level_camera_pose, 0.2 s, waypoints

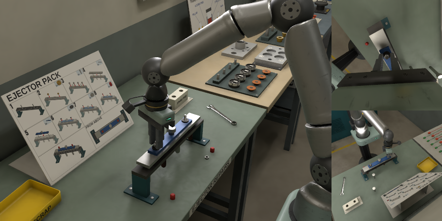R -20 655 942, 0 100 0, -62 0 79, 20. Camera 795, 1 50 86, 100 -1 0
R495664486500600500438500579020

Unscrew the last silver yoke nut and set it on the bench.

R495663485500600500478500598020
